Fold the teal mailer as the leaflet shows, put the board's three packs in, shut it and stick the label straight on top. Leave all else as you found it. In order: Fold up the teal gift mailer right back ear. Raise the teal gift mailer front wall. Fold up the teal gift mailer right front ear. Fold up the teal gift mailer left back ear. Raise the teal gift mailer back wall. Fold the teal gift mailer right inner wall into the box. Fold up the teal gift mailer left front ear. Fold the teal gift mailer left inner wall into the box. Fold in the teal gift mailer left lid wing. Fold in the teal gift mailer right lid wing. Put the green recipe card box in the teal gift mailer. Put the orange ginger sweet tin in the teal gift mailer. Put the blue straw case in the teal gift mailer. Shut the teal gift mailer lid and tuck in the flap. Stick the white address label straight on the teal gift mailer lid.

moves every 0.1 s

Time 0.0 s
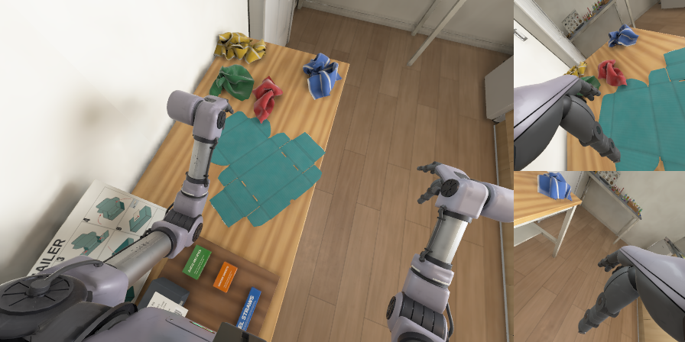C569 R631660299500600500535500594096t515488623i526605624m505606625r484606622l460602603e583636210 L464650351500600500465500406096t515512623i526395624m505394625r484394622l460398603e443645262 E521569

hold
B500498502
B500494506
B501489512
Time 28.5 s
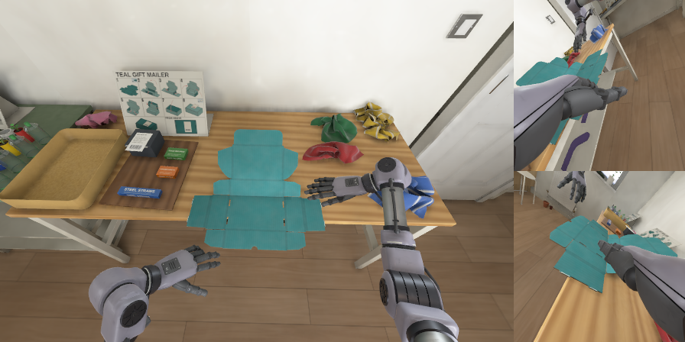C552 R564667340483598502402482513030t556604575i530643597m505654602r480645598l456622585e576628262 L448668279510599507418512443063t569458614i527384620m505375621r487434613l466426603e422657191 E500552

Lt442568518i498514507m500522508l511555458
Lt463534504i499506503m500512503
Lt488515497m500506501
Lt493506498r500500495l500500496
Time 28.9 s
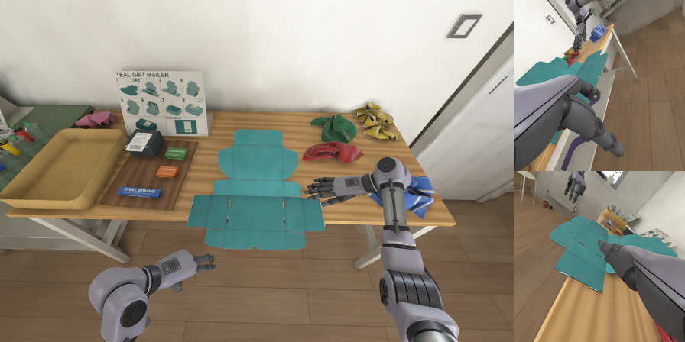C552 R564667340483598502402482513030t556604575i530643597m505654602r480645598l456622585e576628262 L448668279510599507418512443096t522509624i526394624m505392626r489461570l473462561e422657191 E500552

Rt505497502i500497503m500499501
Rt520476514i499488512m500491508r502486512l501497504
Rt519446533i497477520m500480516r506440522l506471518
Rt492420545i496468523m500466520r509404495l515432509
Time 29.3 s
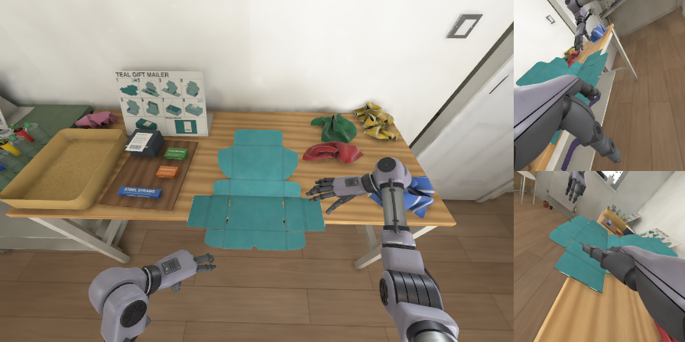C552 R564667340483598502402482513041t574582588i529632608m505644611r482625613l457615592e576628262 L448668279510599507418512443096t516512623i526396625m505394625r489460566l473462560e422657191 E500552

Rt447409536i497476515m500466515r507415460l516423479
Rt446434518i498484508r503455452l510447460
Rt460466503m500486502l503482465
Rt484485497r500498491
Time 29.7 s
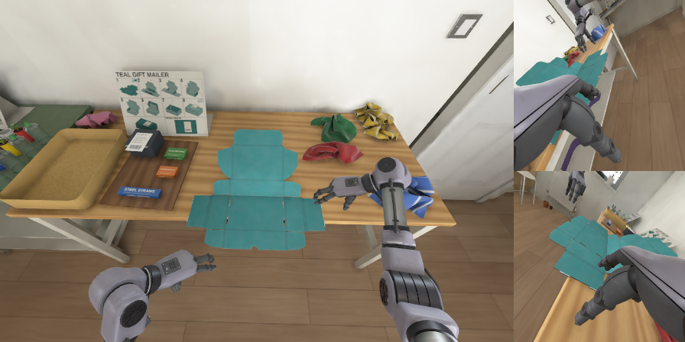C552 R564667340483598502402482513096t521493625i526605625m505608625r489539572l473537563e576628262 L448668279510599507418512443096t515513623i526396625m505394625r489460566l473462560e422657191 E500552

Rt492498499i500499500m500496500r500500493l500500494 Lt500499500i500501500
R499500501499502500500t496504500i500496501m500495500r500501495 L503499506501502499500t500496502i500504501m500504500
R497499502498506500500t498509501i499493501m500492500 L508499515502504498500t500493501i499507500m500508500
R495498504496510500500t499510500i499493500m500490500 L514498526503506497500t499490501i499507499m500510500
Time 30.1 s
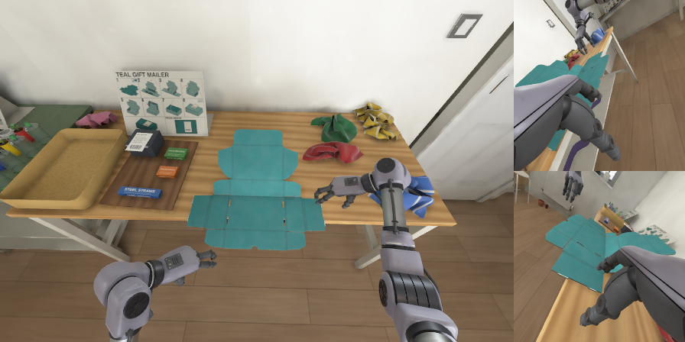C552 R563667340483598501403483517089t516496625i525597627m505602625r489540566l473537560e575628262 L449668282512599508417514446095t515510624i525402627m505398625r489460566l473462560e424658195 E500552

R494498504494514501500t499510500i500495499m500489500 L520497535504509496500t500488501i499506499m500511500
R493498505494516501500t499510500i500497498m500489500 L522497540505511496500t500490501i499506499m500511500
R493498505494516500500t500510500i500496499m500489500 L522497540505511496500i499508500m500511500
R492499505494516501500t500511500i499493500m500489500 L521497539505510495500t500497498i499510500m500511500
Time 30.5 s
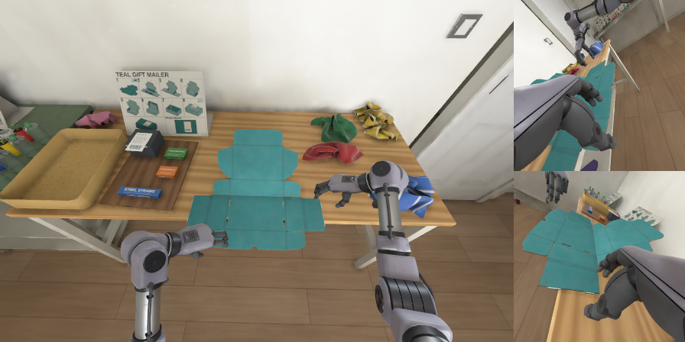C552 R560666342482598496411485543064t515510625i524590626m505587625r489540566l473537560e574631260 L460667300520597512410524462068t515496625i524413625m505413625r489460566l473462560e434658213 E500552

R492499505494516501500t500509500i499490500m500489500 L521496539505510495500t500495499i499511500m500511500
R492499504493516500500t500503500i499490500m500495500 L521497540505510495500t500492500i500505500m500505500
R493498505494516500500t500502500i499491500m500495500 L522497540505511495500t499490500i500504500m500505500
R493498505494516501500t500501500i500497500 L522497539505510495500t500495500i500503500m500503499
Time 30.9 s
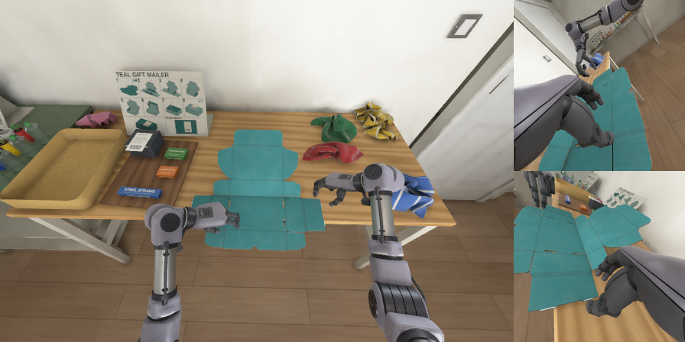C552 R557665344480598492422489562049t515515625i523580626m505579625r489540566l473537560e571634258 L469665316529595515408532477053t515489625i523420625m505421626r489460566l473462560e440653231 E500552

R493499504493516501500t500500499m500499500 L522497540505510496500t500501500i500501500m500501500
R493498505494516500500t501510499i500494499m500494499r500500498l500500499 L522497541505510496500t500501500i500502500m500501500
R493498506494516500500t500501500i500498500m500499500r500500499l500501500 L521496540505510495500t500496500i500501500
R493499505494515501500i500499500m500501500r500500501l500501500 L520499534504509496500t501485498i499507499m500507498r500499499l500500499
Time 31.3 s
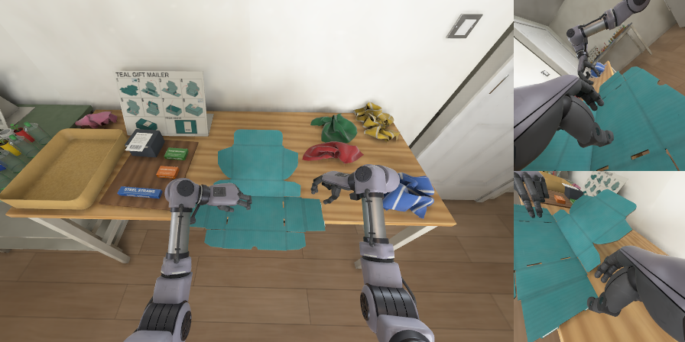C552 R554664346476596487440496580039t515521624i523575625m505574625r489540565l473538559e566636257 L479664334538591516408539495049t515487625i523423626m505423625r489460566l473462560e443643249 E500552

R493500505494515501500m500503500r500500501l500500501 L520503528504507497500t500499500i500501500m500501500r500500499
R495504511495512500500 L518508516503504498500t500501500i500499500m500499500r500499500l500501500
R497510518497507500500t500499500 L516512505r500500501l500500501
R497514523 L514515500t500501500
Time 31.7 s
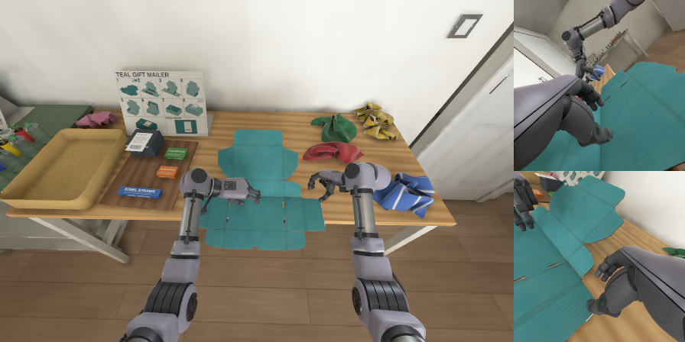C552 R551666351473595485455502589044t515517625i523576626m505577625r489540566l473538560e562634260 L487667342542589516409542503045t515484624i523424625m505424625r489460566l473463559e447636258 E500552

R498516524l500500499 L513515500
R493514518 L508513500
R487510508 L503511500
R480504499501499500500 L499510499
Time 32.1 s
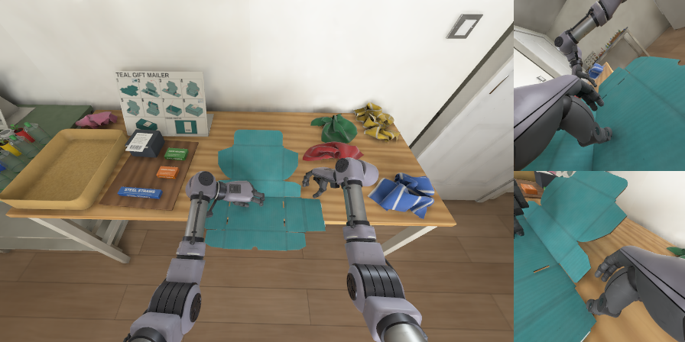C552 R547672358473595485455502589045t515517624i523576626m505577625r489540566l473538559e559628266 L490672342542589517409542503042t516480624i523423625m505424625r489460566l473462560e449636258 E500552

R475500493503497500500 L500510498
R479494485506493501500 Lt499505501
R489490477509487503500 Lt499507501
R492490473511483506500 L503508497t499509502
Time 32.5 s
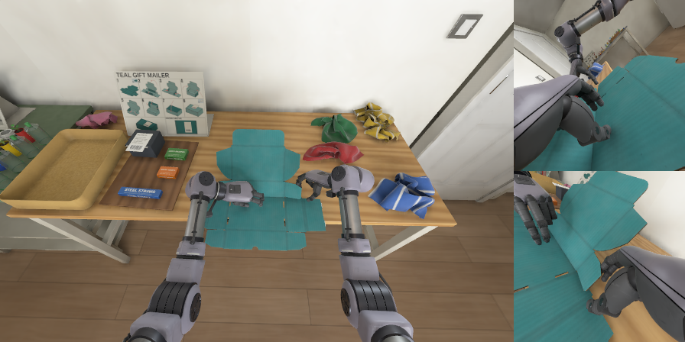C552 R539669352472595491444491582045t515517624i523577626m505577625r489540566l473538559e556635260 L490672342541590517409541503039t515478623i523423625m505424625r489460566l473462560e449636258 E500552

R488494472513481507500 Lt499510502
R479496477511484506500 Lt499510502
R471496486506490504500 Lt498511501
R467499497502495502500 Lt499512501
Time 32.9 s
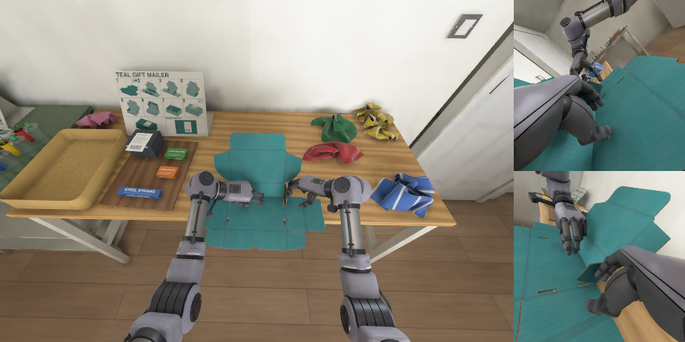C552 R531667344466594498431476568045t515517624i523576626m505577625r489540566l473538559e556642252 L490672342541590517409541503040t515479624i523423625m505424625r489460566l473462560e449636258 E500552

R468504505i500501499 Lt499513501
R472507509
R478509508i500501500 Lt498514501
R491505504
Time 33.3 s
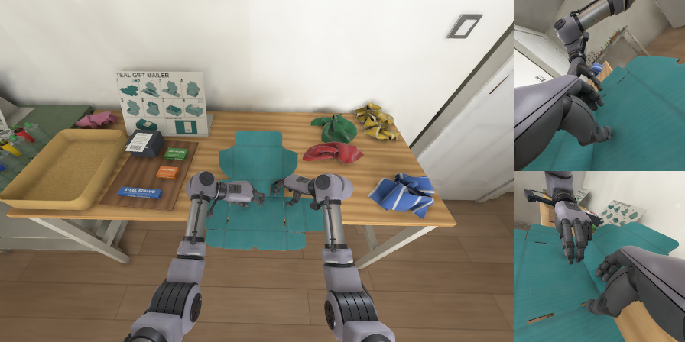C552 R518670348465594497430476567045t515517624i523577625m505576625r489540566l473538559e547640255 L490672342541590517409541503041t516480624i523423625m505424625r489460566l473462560e450636258 E500552

R502500500m500501501 Lt498515501
R516492493i500499500 Lt498516501
R528485485m500501501 Lt498517501
R528485471502501503500 Lt498517501
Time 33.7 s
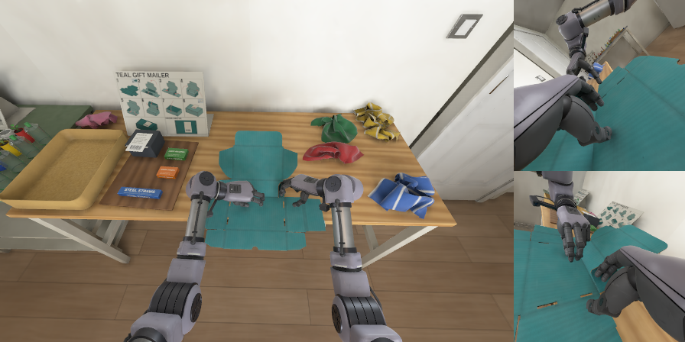C552 R526665344465594499430475567045t515517624i523577625m505577626r489540566l473538559e551642253 L490672342541590517409541503042t516480624i523423625m505424625r489460566l473462560e450636258 E500552

R519489457506501507500 Lt498518501
R502495444512502512500
R485498440517504518500m500499499 Lt497518501
R473500439520505521500
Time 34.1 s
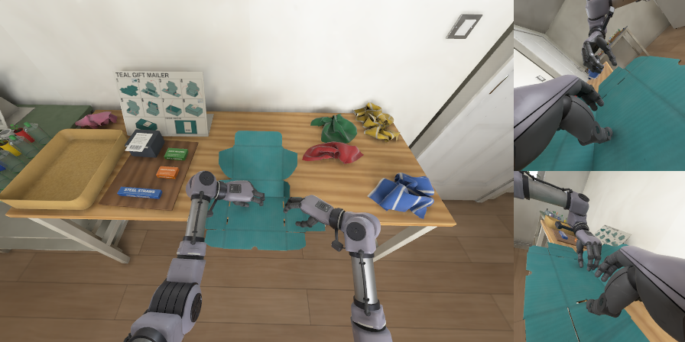C552 R525663325451586515438454564045t515517624i523577625m505577626r489540566l473538559e560655226 L491672342541590517409541503043t516481624i523423625m505424625r489460566l473462560e450636258 E500552

R470502440521505522500 Lt496518500
R465506446521505521500 Lt496519500
R459512452520505519500
R462513464517505516500
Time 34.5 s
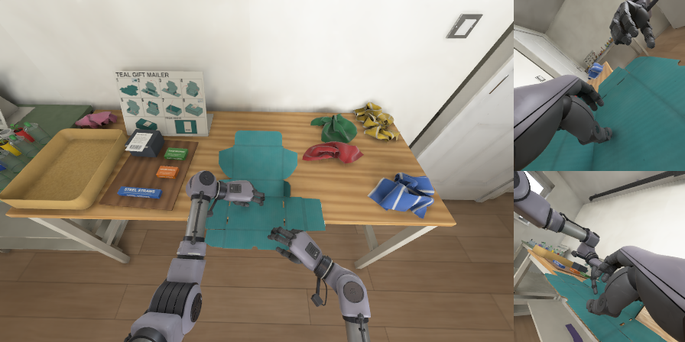C552 R509664302432559543461421548044t515517624i523577625m505576625r489540566l473538559e553659191 L491671342541590517409541503043t515481625i523423625m505424625r489460566l473462560e450636258 E500552

R471511475513504512500 Lt497520499
R483507486507503507500
R493503494503501503500 Lt497521499
hold
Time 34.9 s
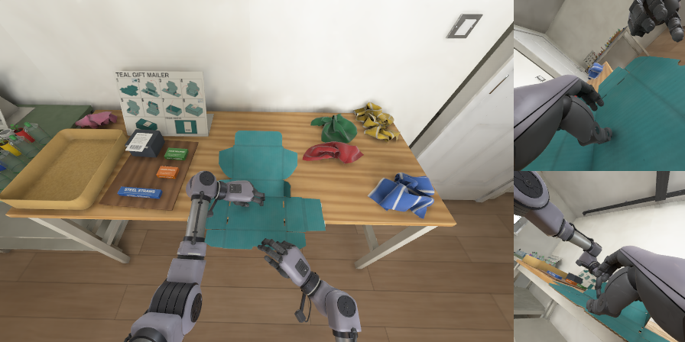C552 R501666295428545553473411538044t515517624i523577625m505576625r489540566l473538559e546658182 L491672342541590517409541502043t515482624i523423625m505424625r489460566l473462560e450636258 E500552

hold
R496513501
R492525503
R490526512 Lt497520499
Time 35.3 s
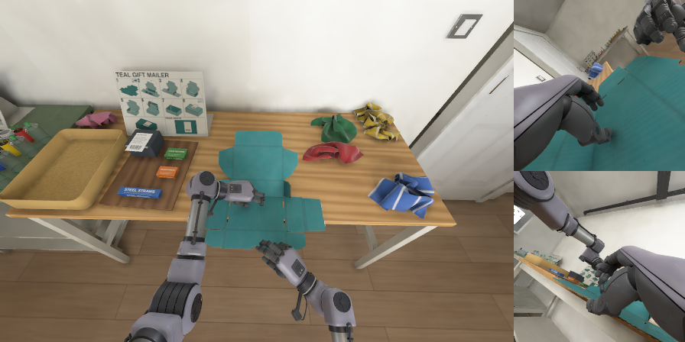C552 R499672296428545553473411538044t515517624i523577625m505576625r489540566l473538559e546658184 L491672342541590517409541502044t515482624i523423625m505424625r489460566l473462560e450636258 E500552

R491519521
R494506524
R497492519
R499482511 Lt497519500
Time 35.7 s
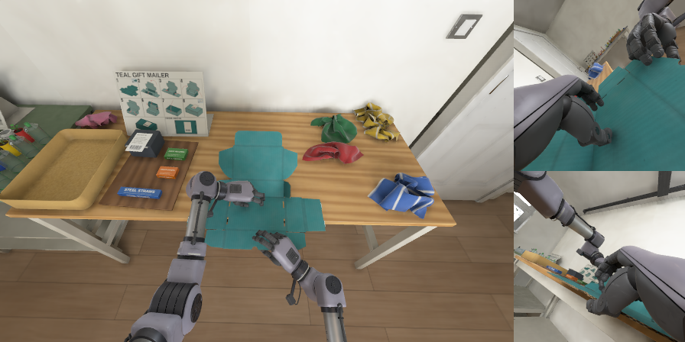C552 R496674306427544552473411538045t515516625i523577625m505576625r489540566l473538559e544659194 L491672342541590517409541502044t515483623i523423625m505424625r489460566l473462560e450636258 E500552

R500477506500500499500
R501474507500501499500 Lt497518500
R501473512500501499500t499503500 Lt498517500
R501476517t500506499 Lt499516500
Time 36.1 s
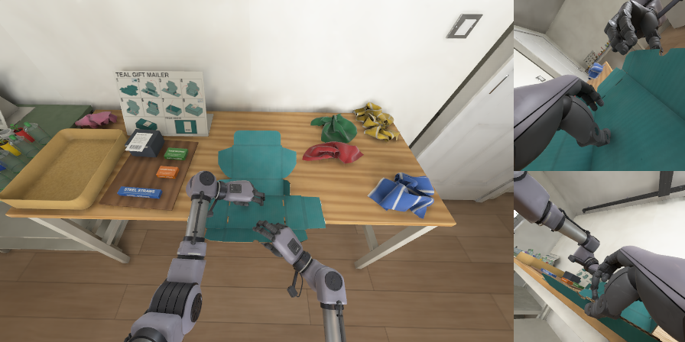C552 R497663310428546553472412538052t515510625i523577625m505576625r489540566l473538559e540659196 L491672342541590517409541503044t512482623i523423625m505424625r489460566l473462560e450636258 E500552

R501480521500501499500t500509499 Lt501516500
R501486525501501498500t499511499 Lt503515501
R501491527t499513499 Lt505514501
R502498527501501499500t498513499 Lt506513501
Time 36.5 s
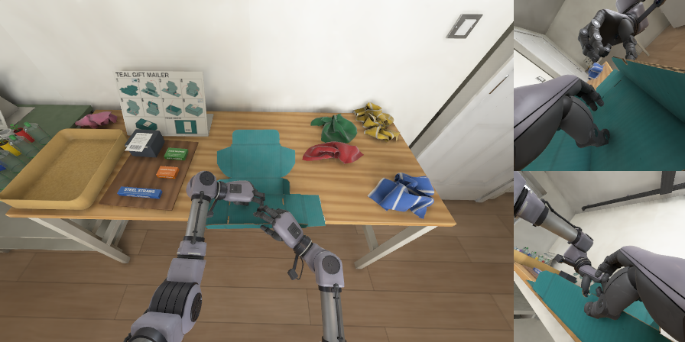C552 R498658321430547553471412538050t516512624i523577625m505576625r489540566l473538559e539659205 L491672343541589518409541503044t511482623i523423625m505424625r489460566l473462560e450636258 E500552

R502503523t498513499 Lt507513501
R501505517501501499500t497513499 L498509496498500499500t508513501
R501505512 Lt509512501
R500504506 Lt509512501
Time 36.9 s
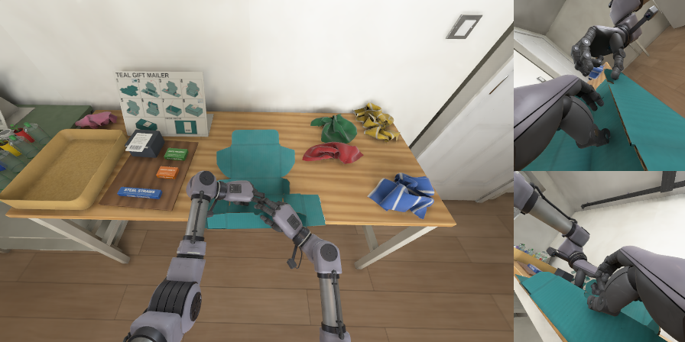C552 R498660328430547554470412538038t516524624i523577625m505576625r489540566l473538559e541658213 L491672343542589518409542504044t512482623i523423625m505424625r489460566l473462560e449635258 E500552

Rt497502500 Lt509512501
Rt497499500 Lt509511501
R500502498t497498500 Lt509511502
R500500494t497496500 Lt510511502
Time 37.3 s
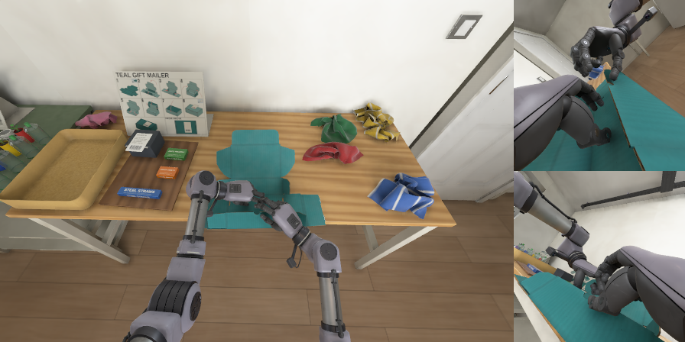C552 R498659328430547554471412538038t515523624i523577625m505576625r489540566l473538559e541658213 L491672343542589518409542504043t514482623i523423625m505424625r489460566l473462560e449635258 E500552

R500498488t497495501
R499498479499499500500t497495501
R499500472499499501500t497493501
R504504470500499502500t498494500
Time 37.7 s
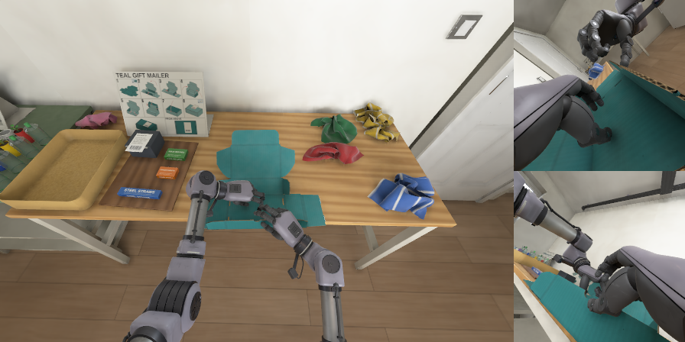C552 R498658319430547554471412538043t513518625i523577625m505576625r489540566l473538559e539659206 L491672343542589518409542504043t515482623i523423625m505424625r489460566l473462560e449635258 E500552

R509507472500499502500t499495500
R512508478499499502500t500497500
R510507483499498502500t502500500 Lt508512502
R506505490t502502500
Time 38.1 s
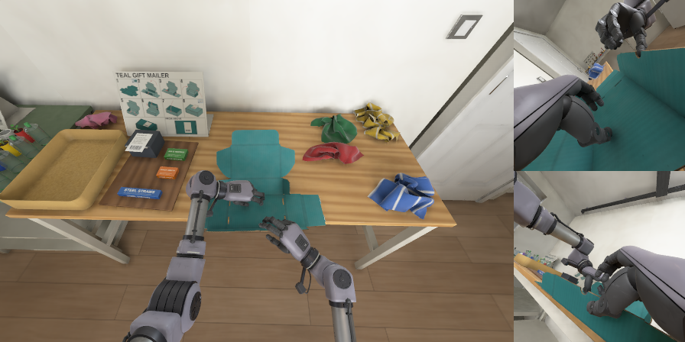C552 R502661311428545552472412538047t513515625i523577625m505576625r489540566l473538559e546659197 L491672343541589518409542504043t516481624i523423625m505424625r489460566l473462560e449635258 E500552

Rt502502500
hold
L500511493t507513501
hold
Lt507514500
R500501497
R500502496
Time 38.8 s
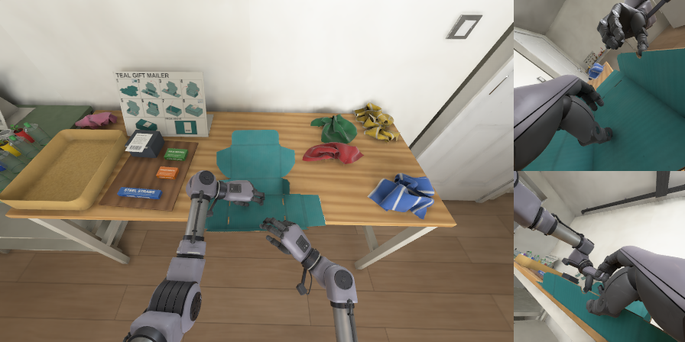C552 R502661310427545552473412538045t515516625i523577625m505576625r489540566l473538559e547659197 L491672343541589518409541504043t516482624i523423625m505424625r489460566l473462560e449635258 E500552

Lt506514500
hold
hold
R514500499498497499500 Lt506514501
R529500500495493497500
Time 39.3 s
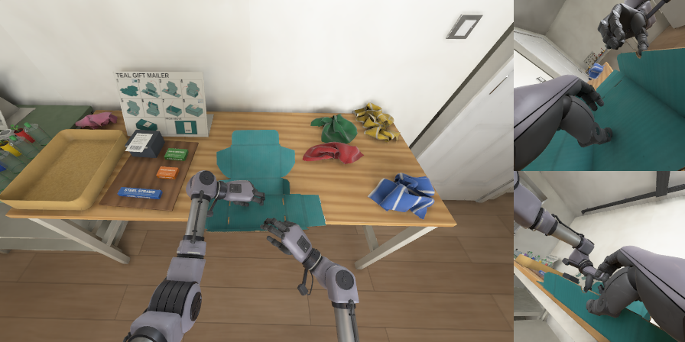C552 R504661310427546550472412539045t515516625i523577625m505576625r489540566l473538559e551659197 L491672343541589518409541504043t516482624i523423625m505424625r489460566l473462560e450635258 E500552

R545501502492488494500
R552503505490484493500
R551508514487482492500
R541511522486483491500
